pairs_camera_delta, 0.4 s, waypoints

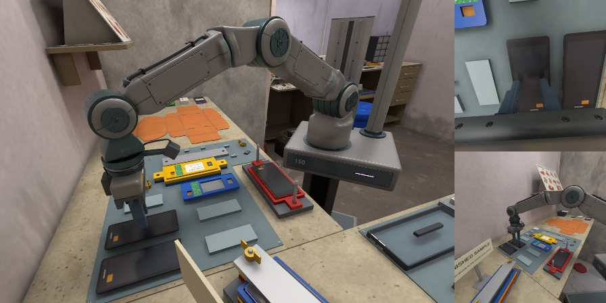R -180 136 462, 4 88 48, 31 44 -84, 30. Base. Camera 371, -4 -88 -47

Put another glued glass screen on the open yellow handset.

position x=-2 y=+5 z=+0 rotation rx=-0.2 ry=-0.1 rz=+0.2 | base forward=+0 left=+0 turn_left=+0.0
